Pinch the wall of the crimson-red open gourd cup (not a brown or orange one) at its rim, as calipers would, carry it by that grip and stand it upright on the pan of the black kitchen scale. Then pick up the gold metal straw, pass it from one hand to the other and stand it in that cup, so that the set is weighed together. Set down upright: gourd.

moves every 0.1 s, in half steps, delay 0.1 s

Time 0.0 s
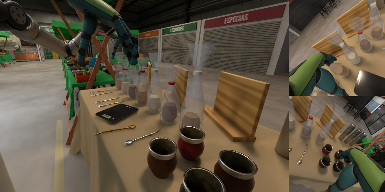C518 R478503334501600500596499526096t515488623i521606624m504606625r487607622l472604602e431493253 L469507455500600500403500474096t515512623i521394624m504394625r487393622l472396602e378502480

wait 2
Li501500500r500511501l500502501
Li502500500m501500500r500542494l502524507
Lm502500500r502564467l506554496
Lr503552448l507561468
Li501500500r502524456l504538454
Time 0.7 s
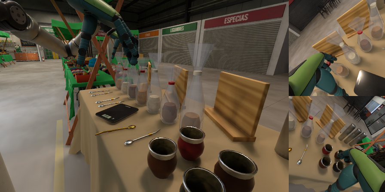C518 R478503334501600500596499526096t515488623i521606624m504606625r487607622l472604602e431493253 L469507455500600500403500474096t515512623i523395624m505394625r488437614l474422609e378502480

Ll502512463
Lr500500495l500500483
Lr500499495l501500494
Lr500499496
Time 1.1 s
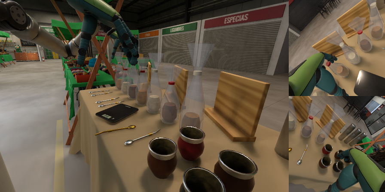C518 R478503334501600500596499526096t515488623i521606624m504606625r487607622l472604602e431493253 L469507455500600500403500474096t515512623i524395624m506394625r490461570l479461562e378502480

Ri501500500r500489501l500498501
Ri502500500m501500500r500458494l502476507
Rm502500500r502436467l506446496
Rm502500500r503449447l507439468
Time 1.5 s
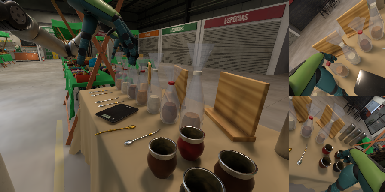C518 R478503334501600500596499526096t515488623i522605624m504606625r487600622l472602603e431493253 L469507455500600500403500474096t515512623i524395624m506394625r490460567l479461559e378502480

Ri501500500r502476456l504462454
Rl502488463
Rl500500483
Rr500501495l501500494 Li500502501
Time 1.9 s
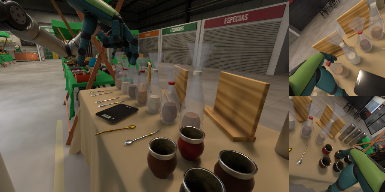C518 R478503334501600500596499526096t515488623i524605624m506606625r490539571l478539565e431493253 L469507455500600500403500474096t515512623i524395624m506394625r490460567l479461559e378502480

R501500498r500500498 L508504488501502498500t500494501i500509501m500506500
R499498496r500500498 L519512469499502496500t500489501i500514501m500512500
R500498494r500500499 L533518448500504494500t500489501i500512500m500512500
R499498491 L544524428501508492500t500488500i500510499m500512500
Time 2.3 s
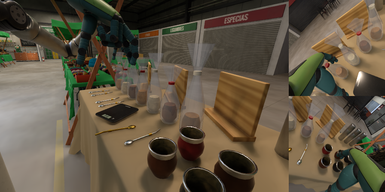C518 R478503334501600500596499526096t515488623i524605624m506606625r490540568l479539559e431493252 L471508452501600500403501475090t515507624i524404626m506400625r490460567l479461559e380502480

R499498489 L551528418501508490500t500487500i500511500m500512500
R499498489 L554530417500508487500t500487500i500512500m500512500
R499496489 L555530415500508487500t500487500i500513500m501512500
R498496487 L553530413500508487500t500489500i500512500m501512500
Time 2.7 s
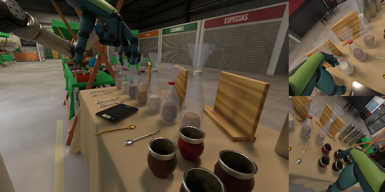C518 R478503332501600500596499526096t515488623i524605624m506606625r490540567l479539559e431492251 L482514436508600501402508480060t515491624i524418625m506415625r490460567l479461559e391504476

R499496485 L553530414500508487500t500490500i500507500m500512500
R499496485 L553530414499508489500t500491500i500505500m500505500
R500496483 L553530414501508490500t500498500i500503500m500505500
R498494482 L553530414502508488500t500497500
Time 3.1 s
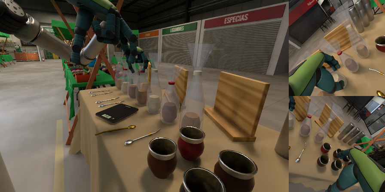C518 R478502329501600500596499526096t515488623i524605624m506606625r490540567l479539559e429492248 L493520419516599501402516485036t515480624i524429625m506428625r490460567l479461559e404515464

R496494480 L553530414500508487500t500498499m500503499r500500499
R498494480 L552530416500508487500t501489498i500505499m500505498r500500497l500499498
R498496480 L555532415500508487500t500499500i500501500m500501500r500500499l500499500
R498496482 L555532415500508487500t500495499i500503499m500503499r500500499l500500499
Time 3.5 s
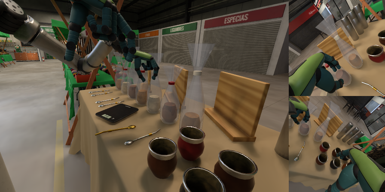C518 R477501324501600500596499526096t515488623i524605624m506606625r490540567l479539559e428492245 L506528398525597500403525492027t515474624i524432625m506432624r490460566l479461559e414522450

R499496485 L551532418501508490500t499504501i500497500m500498501r500500501l500500501
R499494485 L549534418501508490500r500500501
R499496485 L550536422500508487500
R498496487 L546540427500508487500
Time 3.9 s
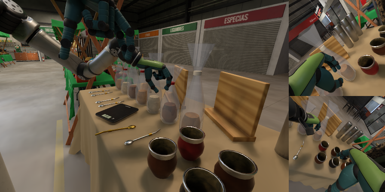C518 R477500321501600500596499526096t515488623i524605624m506606625r490540567l479539559e426492242 L518535380532595499405532498026t515473624i524432625m507433625r490460566l478461559e421527435

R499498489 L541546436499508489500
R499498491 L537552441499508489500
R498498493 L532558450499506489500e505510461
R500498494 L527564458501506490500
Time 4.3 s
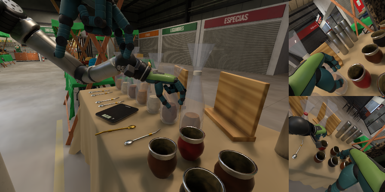C518 R477499318501600500596499526096t515488623i524605624m506606625r490540567l479539559e425491241 L528544364540592497408540504028t515475624i524431625m507432625r490460566l478461559e424530422

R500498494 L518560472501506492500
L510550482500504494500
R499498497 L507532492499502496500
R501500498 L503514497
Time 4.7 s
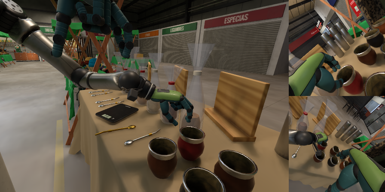C518 R477498317501600500596499526096t515488623i524605624m506606625r490540567l479539559e424491240 L533557357545589496411545508028t515475624i524431625m507432625r490460566l478461559e424532416

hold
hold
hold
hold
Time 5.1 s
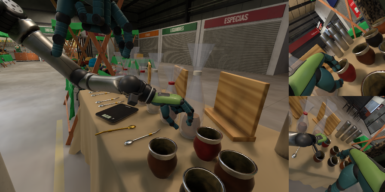C518 R477498317501600500596499526096t515488623i524605624m506606625r490540567l479539559e424491239 L533558356546589496412546509028t515475624i524431625m507432625r490460566l478461559e423533415

L511502499500494500500
L524502498500486500500
L538500494500478500500
L549500493500472500500
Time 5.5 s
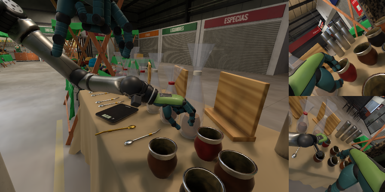C518 R477498317501600500596499526096t515488623i524605624m506606625r490540567l479539559e424491239 L536559356546589498411546504028t515475624i524431625m507432625r490460566l478461559e424532411

L549502492500472500500
L548502491500474500500
L536502493501478498500
L525500496501484498500
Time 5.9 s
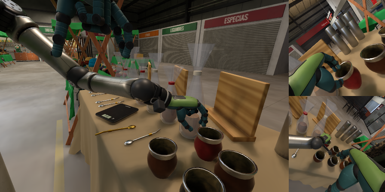C518 R477498317501600500596499526096t515488623i524605624m506606625r490540567l479539559e424491240 L546559355545589507412546486028t515475624i524431625m507432625r490460566l478461559e431526396

hold
hold
L500500500
hold
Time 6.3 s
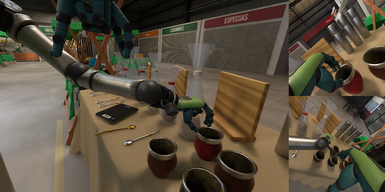C518 R477498317501600500596499526096t515488623i524605624m506606625r490540567l479539559e424491239 L550559355545589510414546480028t515475624i524431625m507432625r490460566l478461559e433523391

L500502500
L500514500
L500526500
L500534500
L500538500
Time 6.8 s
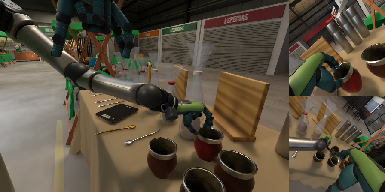C518 R477498317501600500596499526096t515488623i524605624m506606625r490540567l479539559e424491239 L550563355545589510414546480028t515475624i524431625m507432625r490460566l478461559e433523390

L500534500e504494493
L500524500e507492498
L499512502
hold
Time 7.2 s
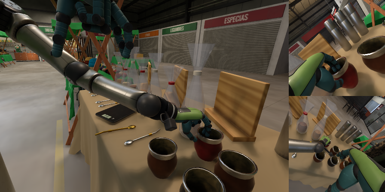C518 R477498317501600500596499526096t515488623i524605624m506606625r490540567l479539559e424491239 L550570355545589510414546480028t515475624i524431625m507432625r490460566l478461559e434522388

hold
Lt500495500i500503500m500505500
hold
Lt500495500i500503500m500505500
Lt500496500i500503500m500505500
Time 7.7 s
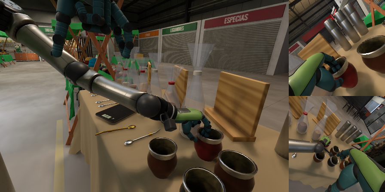C518 R477498317501600500596499526096t515488623i524605624m506606625r490540567l479539559e424491239 L550570355545589510414546480022t515471624i524433625m507435625r490460566l478461559e434522388

Lt500496500i500503500m500505500
Lt500496500i500503500m500505500
Lt500496500i500503500m500505500
Lt500496500i500503500m500505500
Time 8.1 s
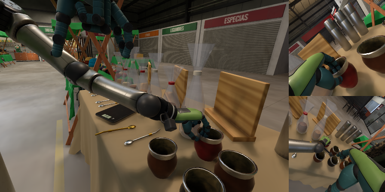C518 R477498317501600500596499526096t515488623i524605624m506606625r490540567l479539559e424491239 L550570355545589510414546480013t515467624i524437625m507441625r490460566l478461559e434522388

Lt500496500i500504500m500505500
Lt500501500i500504500m500505500
Lm500501500
Li500504500
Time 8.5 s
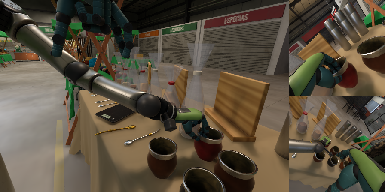C518 R477498317501600500596499526096t515488623i524605624m506606625r490540567l479539559e424491239 L549570355545589510414546480006t515464625i524441625m507446626r490460566l478461559e434522388

Li500504500
Li500504500
Li500504500
Lt500499500m500502499
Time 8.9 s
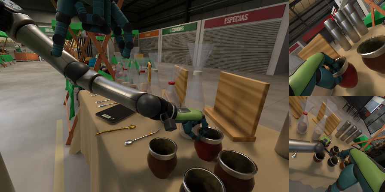C518 R477498317501600500596499526096t515488623i524605624m506606625r490540567l479539559e424491239 L550570355545589510414546480005t515466624i524446625m507446626r490460566l478461559e434522388

Lt501489497i499503498m499506497r500500499
Lt502482494i498506497m499509496r500500497l501500497
L500488500t502480492i498507496m499510495
L498466499t503479491i498510496m499511494r500500497
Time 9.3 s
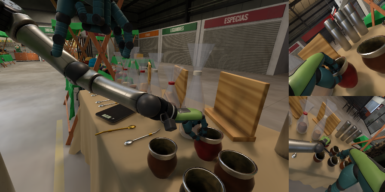C518 R477498317501600500596499526096t515488623i524605624m506606625r490540567l479539559e424491239 L550570355545589510414546480001t515463624i524448625m506447625r490460566l478461559e434522388

L498438499501500496500t502478491i497511495m499512493r500500497l501500498
L497414501502500494500i497512495m498513493l500500498
L492400499502498494500t503475489i497513494m497514492r500500497l500500498
L484396499501496496500t503472486i497515493m496515491r500500497l500500498e504498525
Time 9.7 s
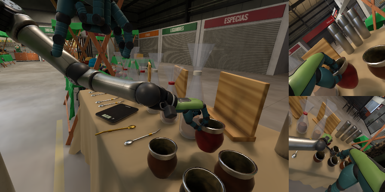C518 R477498317501600500596499526096t515488623i524605624m506606625r490540567l479539559e424491239 L549557355547588511415548480000t515461623i523447625m509448625r490460561l479460555e434523392

L463414498501494496500t504469484i497516492m498517490l500499498
L432442494501490496500r500499497l500499498
L410472497501486498500i500518492
L402488509500482500500i502518491l500499499
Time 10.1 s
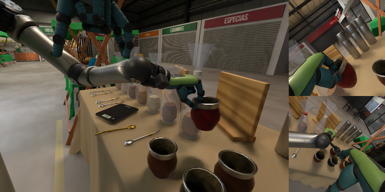C518 R477498317501600500596499526096t515488623i524605624m506606625r490540567l479539559e424491239 L540539354549586514417551477000t515461623i517448624m506449625r490460558l478460553e432526397

L404498528500480500500e457542527
L410502547500480500500t502469484i498516492r500499499l500499499
L417504563502482501500
L427502572502482501500
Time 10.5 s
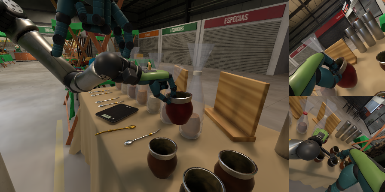C518 R477498317501600500596499526096t515488623i524605624m506606625r490540567l479539559e424491239 L519537360547586520421551466000t516461623i523448625m507449625r490459557l478459551e422535403

L433502578500482500500i494510495m497518488r499498499
L436502582500482500500e458520553
L437500586502482501500e459516558
L439500587502482501500t505469484i495512494e456512555
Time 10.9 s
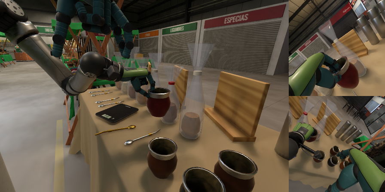C518 R477498317501600501596499526096t515488623i524605624m506606625r490540567l479539559e424491239 L504538377544586525426551456000t514461623i525449624m507448626r490457556l478458551e412541414

L437502584500482500500e454512554
L437502584500482500500e451508555
L437502586502482501500e450504555
L437502586502482501500e448502554
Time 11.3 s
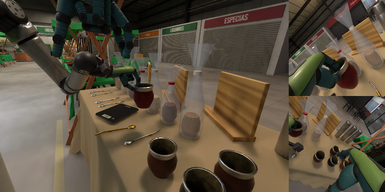C518 R477498317501600501596499526096t515488623i524605624m506606625r490540567l479539559e424491239 L490538395541586531432551447000t514461623i524449624m506448625r490457556l478458551e402544426

L440502583500482500500e438508540
L440504583500482500500e425514523
L440512581502482501500e415520507
L444524578502480501500i496514493e418512512
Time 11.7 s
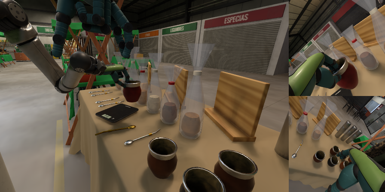C518 R477498317501600501596499526096t515488623i524605624m506606625r490540567l479539559e424491239 L476538414536586535439551439000t514461623i524448624m506448625r490457556l478458551e387546435

L449540569502480501500
L454552560502482501500
L462562548500484500500
L469570540500484500500
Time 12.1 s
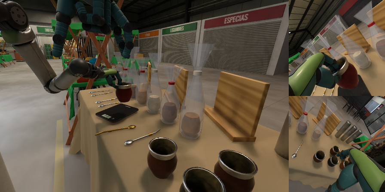C518 R477498317501600500596499526096t515488623i524605624m506606625r490540567l479539559e424491239 L464546429530586540448551431000t514461623i525449624m506448625r490457556l478458551e370547439

L477566530502486501500e463498502
L485554520502490501500e476498502
L492532512500494500500t506469485m498519488
hold
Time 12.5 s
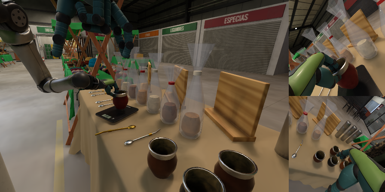C518 R477498317501600500596499526096t515488623i524605624m506606625r490540567l479539559e424491239 L459560437526586544455551427000t514461623i525449624m506448625r490457556l478458551e361546440

hold
L500498500
hold
L500504500
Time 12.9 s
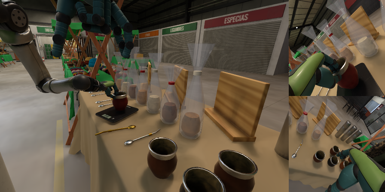C518 R477498317501600500596499526096t515488623i524605624m506606625r490540567l479539559e424491239 L458562437526586543456550426000t514461623i525449624m507448625r490457556l478458551e361546440

L501512498
L499516497
L498516499
L500512500
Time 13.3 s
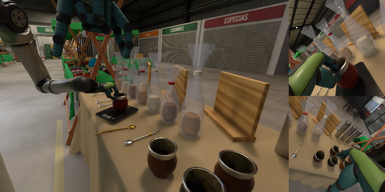C518 R477498317501600500596499526096t515488623i524605624m506606625r490540567l479539559e424491239 L458564437526586543456550426000t514461623i525449624m507448625r490457556l478458551e360547439

L500506500
hold
hold
Lt503484494i497507497m499510494
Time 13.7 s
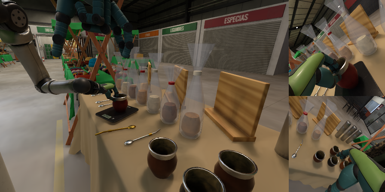C518 R477498317501600500596499526096t515488623i524605624m506606625r490540567l479539559e424491239 L458565437526586544456551426000t514461623i526449624m507448625r490457556l478458551e360547439

L500502500t500499500i500501500m500501500
Lt500501500i500499500m500499500
L500498500t500502500i500499500m499499500
L500488500t500502499i500498499m499499499
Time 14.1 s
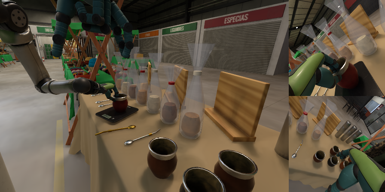C518 R477498317501600500596499526096t515488623i524605624m506606625r490540567l479539559e424491239 L458565437526586544456551426001t514462624i526447625m507446626r490457556l478458551e360547439

L500472500t500502499i500498499m500498499
L501448496502504501500t500508500i500490500m500490499r500502504l500501503e514494513
L503432491501510503500t501512501i500488501m500488500r500501504e521490520
L507444479500520506500i499490501r500502507l501502506
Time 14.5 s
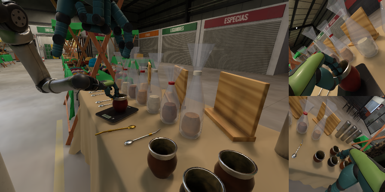C518 R477498317501600500596499526096t515488623i524605624m506606625r490540567l479539559e424491239 L458559437526586544455551427008t514466623i526444624m507443625r490457556l478458551e361546440

L510468472501530509500t501503501i498495501r500500504l501501503
L510484465501534511500t500499500r500500504l500500503
L510494465501534511500r500500502l500500502
L512498466501536509500r500500502
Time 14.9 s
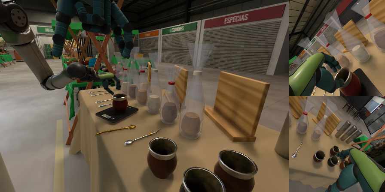C518 R477498317501600500596499526096t515488623i524605624m506606625r490540567l479539559e424491239 L460550431529588539438548438026t515475624i524434625m507433625r490459563l478460556e364544445

L512500466501536511500
L510498465501534511500r500500501l501500501e510478533
L510498463499534510500r500501501
L511498468499534508500
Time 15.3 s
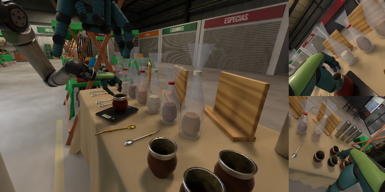C518 R477498317501600500596499526096t515488623i524605624m506606625r490540567l479539559e424491239 L463550423531590531420543457026t515474624i524434625m507433625r490459565l478460558e365539451

L511500468501536509500r500501501l500501501
L511502468501536511500
L510504470499534510500
L510506472499534510500
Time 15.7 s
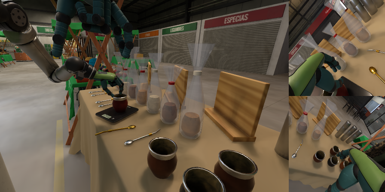C518 R477498317501600500596499526096t515488623i524605624m506606625r490540567l479539559e424491239 L465550415531592524409536481026t515474624i524434625m507433625r490460566l478461559e368535458

L509508474501534511500
L510510476501534511500
L508512477501534511500e521462532
L507516479501534509500
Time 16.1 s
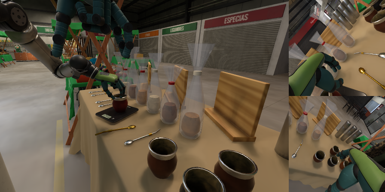C518 R477498317501600500596499526096t515488623i524605624m506606625r490540567l479539559e424491239 L467551409529594517404529502026t515474624i524434625m507433625r490460566l478461560e372529464

L509518480499534510500
L508520482499534510500
L508522484501536511500
L505524485501536511500
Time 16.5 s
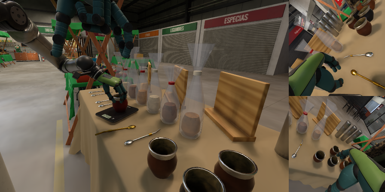C518 R477498317501600500596499526096t515488623i524605624m506606625r490540567l479539559e424491239 L469556404525596510407521530026t515474624i524434625m507433625r490460566l478461560e376521470

L505526487501534511500
L504530489501534511500
L506530489499534510500
L504532493499534510500
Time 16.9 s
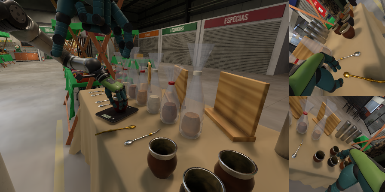C518 R477498317501600500596499526096t515488623i524605624m506606625r490540567l479539559e424491239 L470562401518598505417513554026t515474624i524434625m507433625r490460566l478461560e382515473

L504536493501534511500
L504536495501534509500
L504536495501534509500
L504538495501534511500
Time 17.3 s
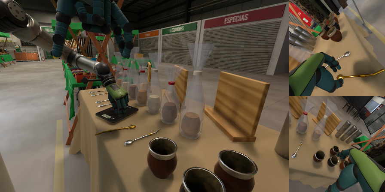C518 R477498317501600500596499526096t515488623i524605624m506606625r490540567l479539559e424491239 L471569399512599502433507574026t515474624i524434625m507433625r490460566l478461560e388511474

L504538493501534511500
L503536492501534511500
L503532492501532509500
L502524494500524506500
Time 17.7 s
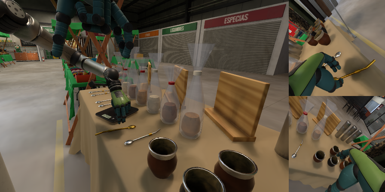C518 R477498317501600500596499526096t515488623i524605624m506606625r490540567l479539559e424491239 L471577398505600500450502587026t515474624i524434625m507433625r490460566l478461560e395513470

L501518496501516504500
L501510498501510503500
hold
hold
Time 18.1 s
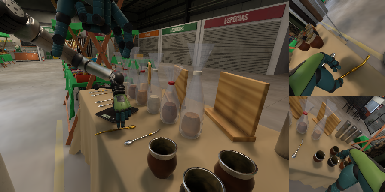C518 R477498317501600500596499526096t515488623i524605624m506606625r490540567l479539559e424491239 L471582397500600500466500594026t515474624i524434625m507433625r490460566l478461560e399515467

Rt500503501i500494501m500497500 L502514501
Rt500508501i500489501m500492500 L502532501
Rt500512501i500486501m500488500 L502538501
Rt500512500i500488500m500488500 L501532503500498500500
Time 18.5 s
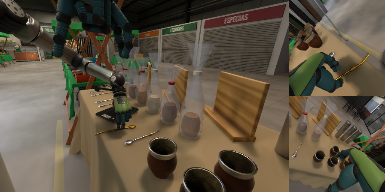C518 R477498317501600500596499526095t515491624i524599625m506603625r490540567l479539559e424491239 L472585397500600500466500594026t515474624i524434625m507433625r490460566l478461560e399517465

Rt500511500i500489500m500488500 L500518500
Rt500512500i500489500m500488500 L497512501500500500500i500499500
Rt500514500i500489500m500488500
Rt500512500i500490500m500488500 Lt500499500
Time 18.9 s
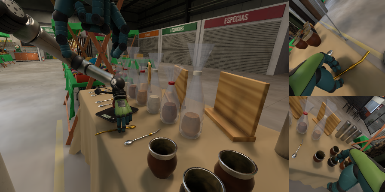C518 R477498317501600500596499526065t515506624i524584626m506587625r490540567l479539559e424491239 L472588397500600500465500594026t515474624i524434625m507434625r490460566l478461560e399518464

Rt500509500i500495500m500495500 Li500499500
Rt500503500i500497500m500495500 Lt499498500
Rt500502500m500497500 Lt499498501i500498501
Rt500503499i500496499m500496499r500500499 Lt500498500i499500500m500501500
